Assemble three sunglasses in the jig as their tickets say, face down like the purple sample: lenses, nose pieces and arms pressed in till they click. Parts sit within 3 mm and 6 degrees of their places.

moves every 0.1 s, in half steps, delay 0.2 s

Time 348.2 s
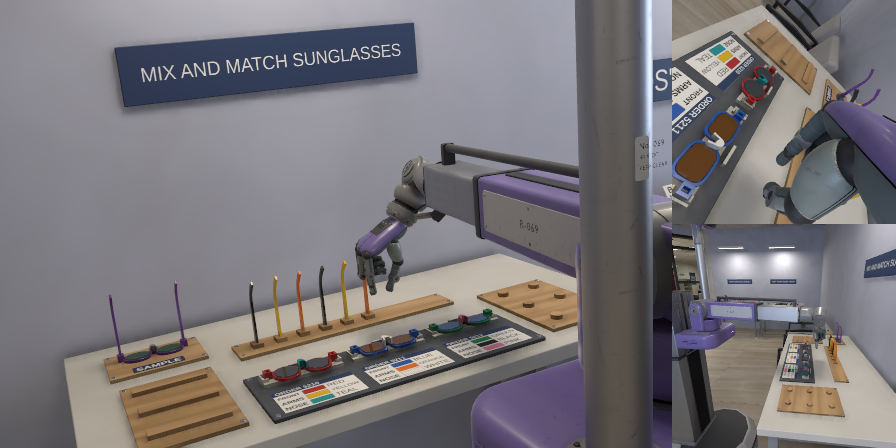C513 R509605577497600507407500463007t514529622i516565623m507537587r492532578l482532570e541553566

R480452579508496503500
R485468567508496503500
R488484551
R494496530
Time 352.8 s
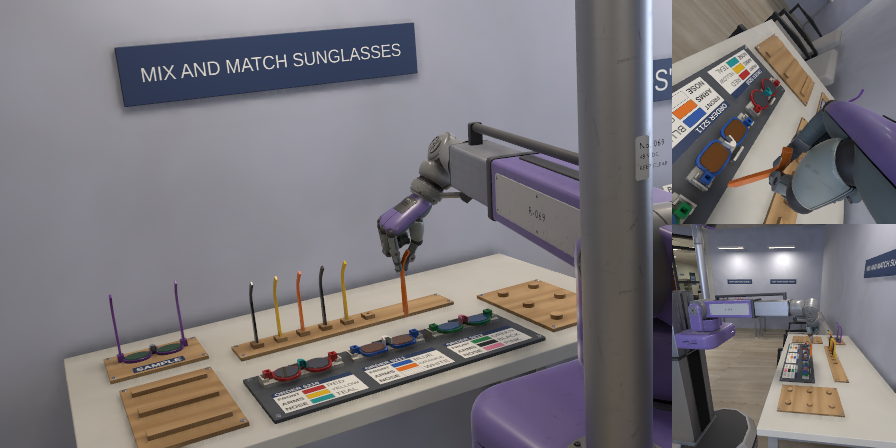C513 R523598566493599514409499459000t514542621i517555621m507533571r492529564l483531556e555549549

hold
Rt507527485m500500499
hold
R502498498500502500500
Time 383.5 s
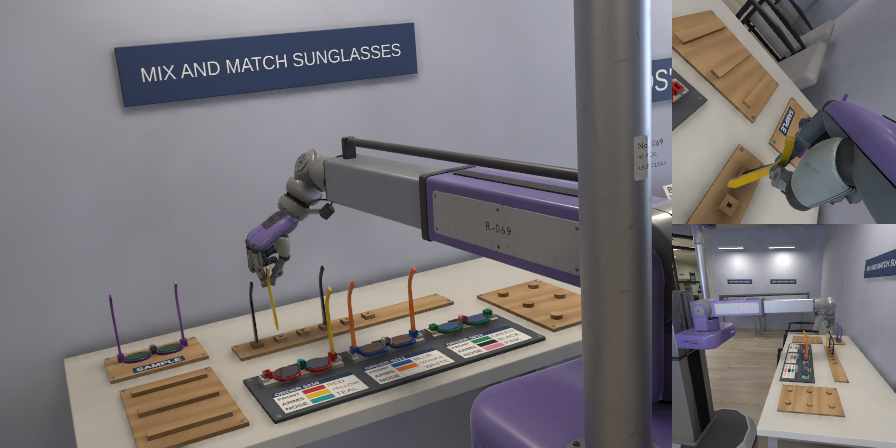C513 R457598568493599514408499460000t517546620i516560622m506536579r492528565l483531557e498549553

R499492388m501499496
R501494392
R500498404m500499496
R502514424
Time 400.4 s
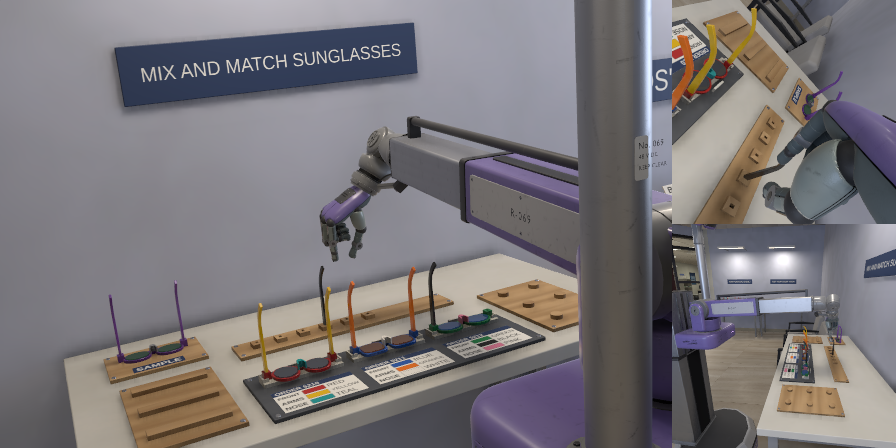C513 R489592588495599513408500461007t515529622i515566623m507535586r492531578l481532570e523543573

R473508506
hold
hold
R504498498500498500500
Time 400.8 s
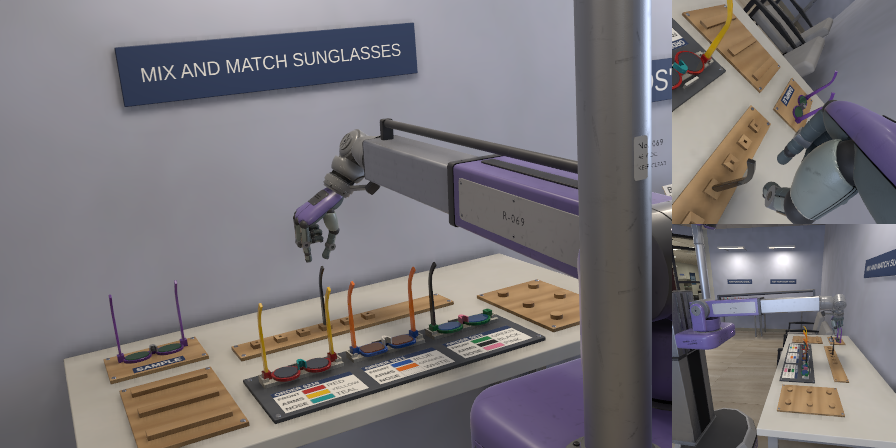C513 R480593591494599513408500460008t515529622i515566623m507536587r492531578l482532570e517545575

hold
hold
hold
hold
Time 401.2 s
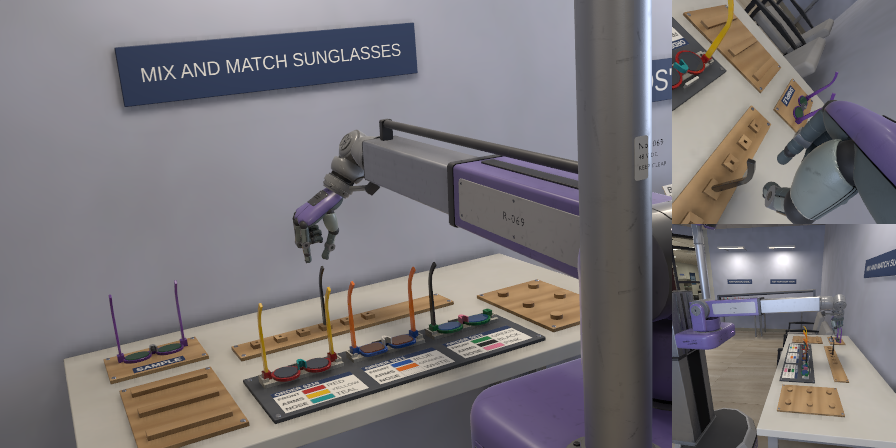C513 R480593591494599513409500459008t515529622i515566623m507536587r492531578l482532570e517545576

hold
R504498500
hold
R504496498
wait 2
R502520498502498500500t500503500i500499500
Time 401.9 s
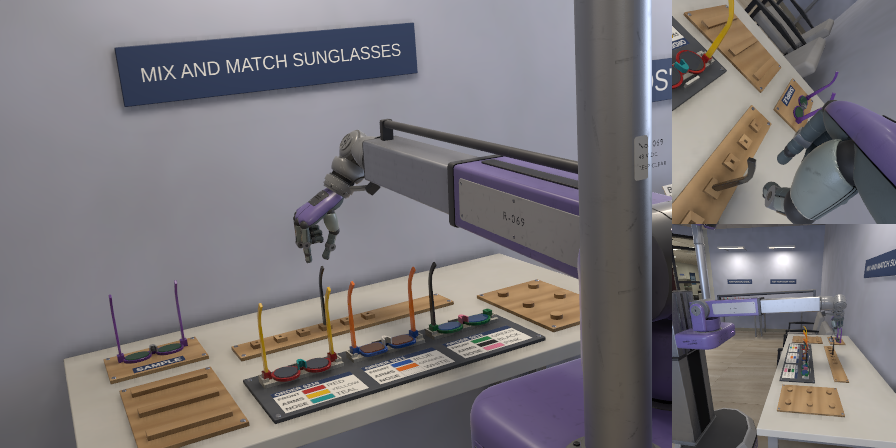C513 R480593591494599513409500459008t515529622i515566623m507536587r492531578l482532570e517545576

R502542496502496500500t500504500i500498500
R500550496t500504500i500497500
R502542498t500501500i500499500
R502536498t501508498i501492499m500500499r500500498l501500499
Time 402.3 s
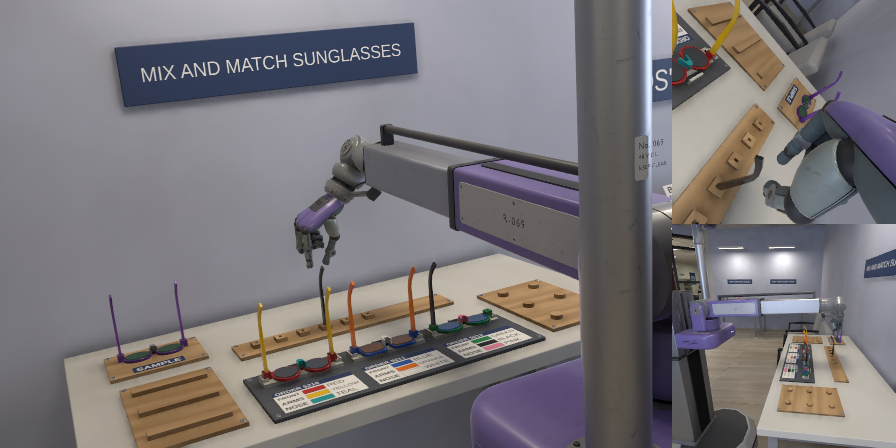C513 R480600590494599513409500458003t515532622i515564623m507536587r492531578l482532570e517551576

R502526498t500501500i500499500m500501500r499500500l501500501
R502514498t500507498i501492498m500500499r500500499l501500500
Rt500497501i500502500m500500501r500500501l500500501
Rt500497501
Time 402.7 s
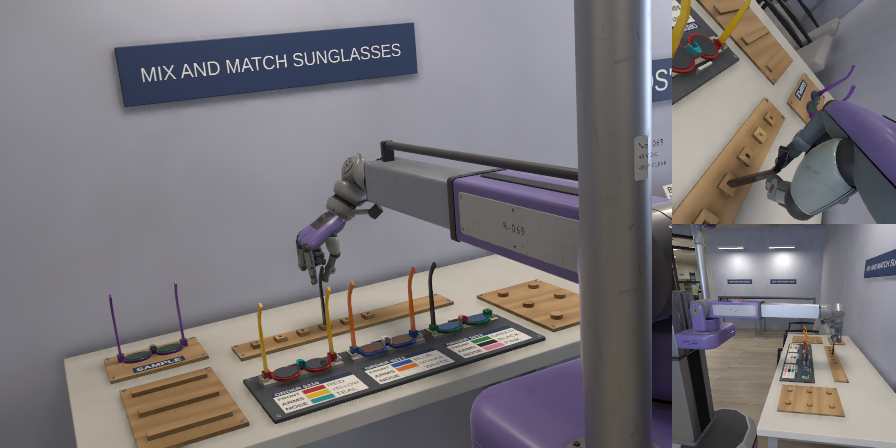C513 R480606590494599513410500457000t516536621i516560622m507536586r491531578l482532570e517556575

hold
Rt499500500i499508501r500500499
Rt499504500i499504501
Rt500505500
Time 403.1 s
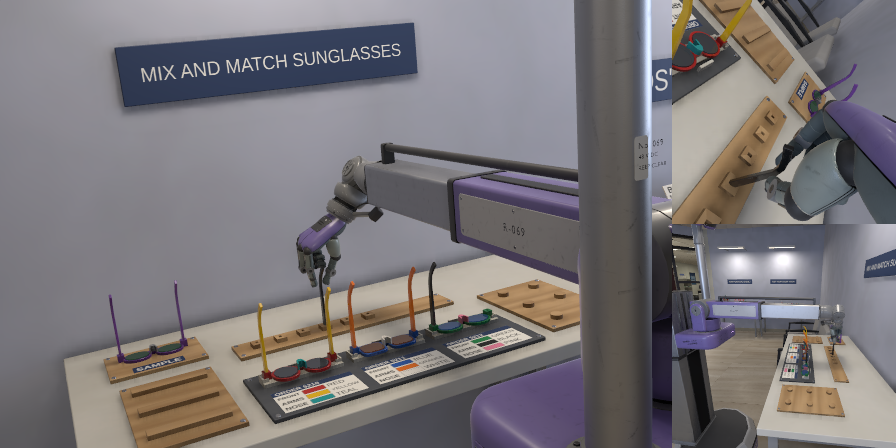C513 R480607590494599514409500458000t515534622i516562622m507536587r492531579l482532571e517556575

Rt500504500i500499500
Rt500504500i500497499
Rt500504500i500496499
Rt500504500i500499500
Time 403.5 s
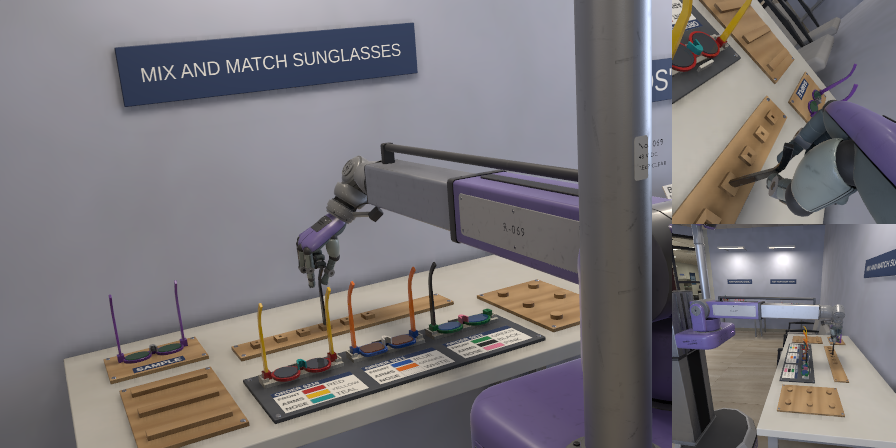C513 R480607590494599514409500458000t515538622i515565623m507536587r492531578l482532570e517556575

Rt500505500i500503501
Ri500502500
Ri500498500
Ri500498500
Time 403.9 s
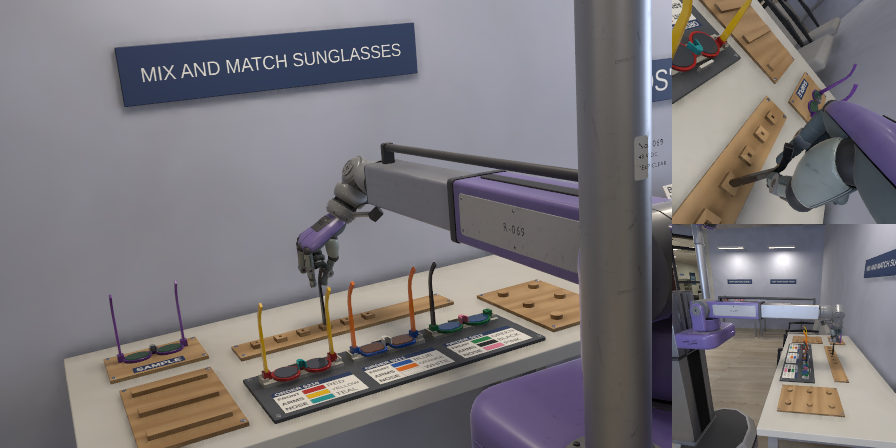C513 R480607590494599514409500458000t515539623i516565623m507537588r492531578l482532570e517556575

Ri499500500
Ri500498500
Ri501496499
Ri501495499
hold
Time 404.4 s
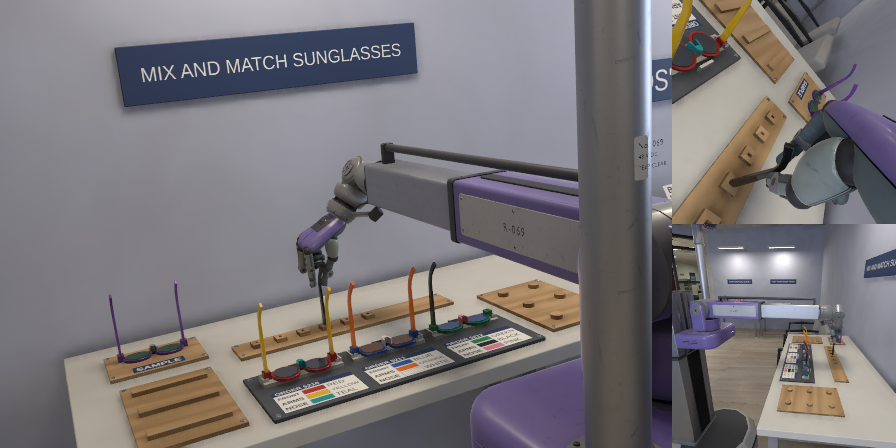C513 R480607590494599514409500458000t515539624i516562622m507537588r492531578l482532570e517556575

Ri499504501
hold
Ri500503500
Ri501497499
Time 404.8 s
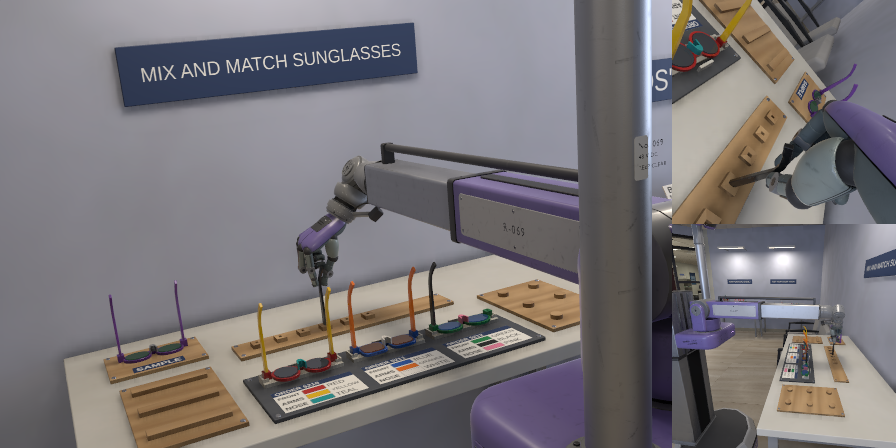C513 R480607590494599514409500458000t515539624i516562622m507537588r492531578l482532570e517556575

Ri500499500
Ri499504501
Ri499504501
Ri500499500
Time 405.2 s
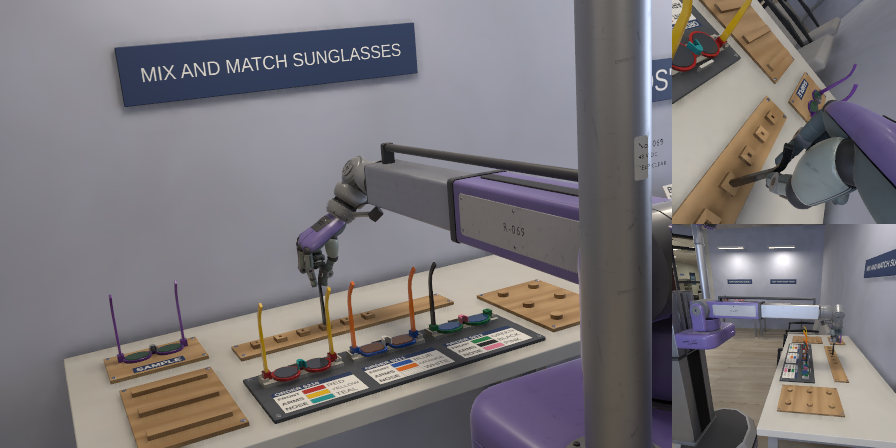C513 R480607590494599514409500458000t515539624i516562622m507537588r492531578l482532570e517556575

Ri501496499
Ri501495499
Ri500499500
Ri499504501
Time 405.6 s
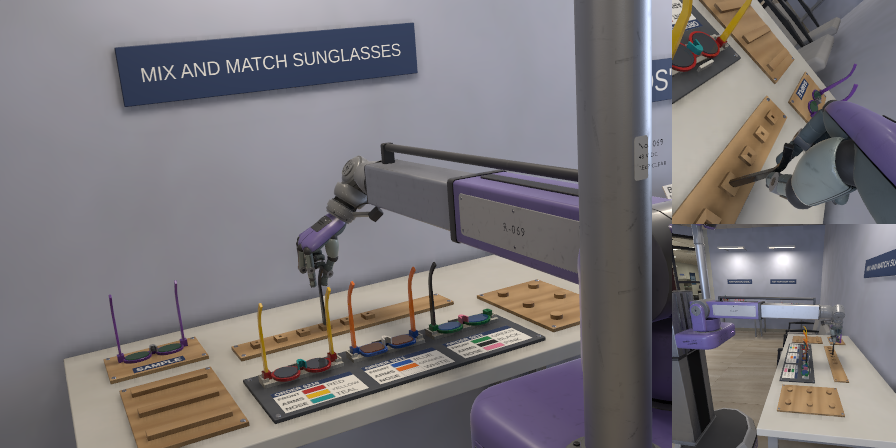C513 R480607590494599514409500458000t515539624i516561622m507537588r492531578l482532570e517556575

Ri499503501
Ri500498500
Ri501496499
Ri501495499
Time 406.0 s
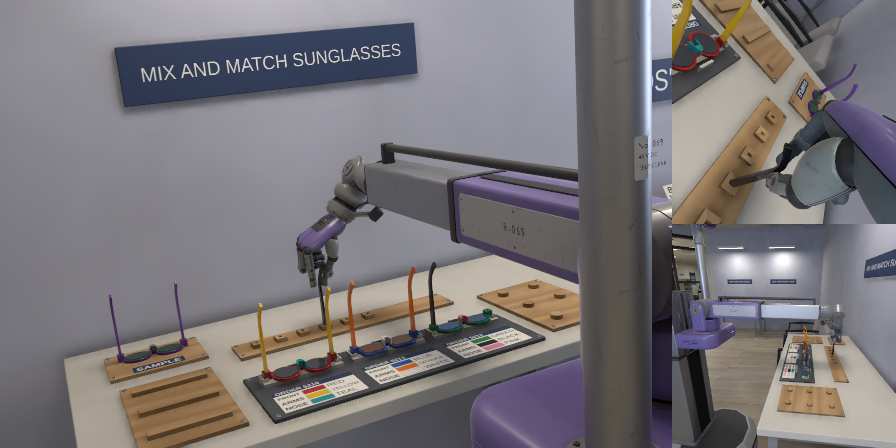C513 R480607590494599514409500458000t515539624i516562622m507537588r492531578l482532570e517556575

hold
Ri499504501
hold
Ri500501500
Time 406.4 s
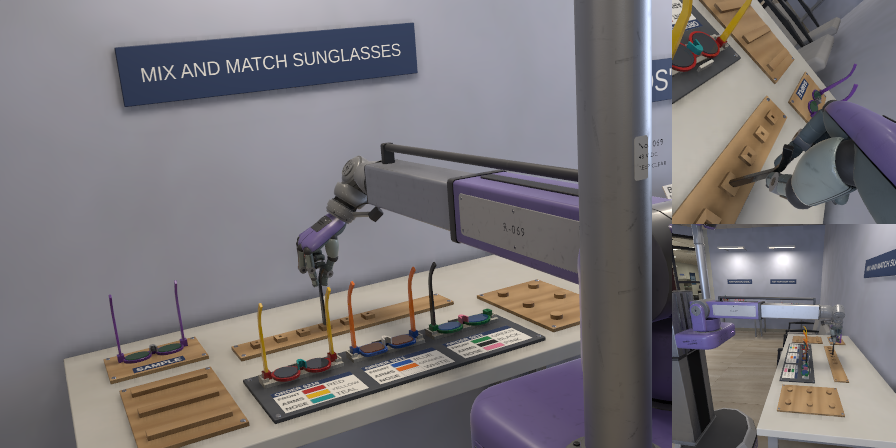C513 R480607590494599514409500458000t515539624i516561622m507537588r492531578l482532570e517556575

Ri501496499
Ri501497499
Ri499504501
hold
hold
